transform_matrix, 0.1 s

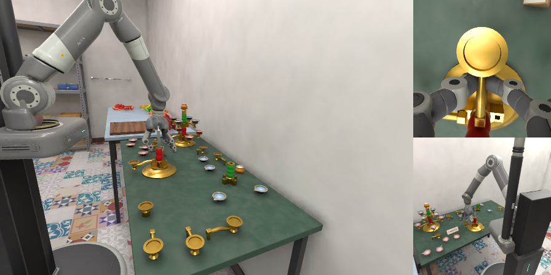R 436 255 93, -9 2 -100, 95 29 -8, 5, tips 0 -16 175, 30 101 175, 0 12 177, -30 96 176. Base. Camera 493 -761 455, 20 94 -28, 98 -19 5
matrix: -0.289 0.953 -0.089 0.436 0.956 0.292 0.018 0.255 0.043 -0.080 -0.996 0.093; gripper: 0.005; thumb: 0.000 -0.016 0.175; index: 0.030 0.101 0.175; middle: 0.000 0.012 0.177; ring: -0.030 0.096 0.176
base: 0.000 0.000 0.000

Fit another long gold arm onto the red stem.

matrix: -0.272 0.958 -0.089 0.436 0.961 0.275 0.019 0.255 0.043 -0.080 -0.996 0.092; gripper: 0.000; thumb: 0.000 0.006 0.163; index: 0.030 0.107 0.170; middle: 0.000 -0.023 0.157
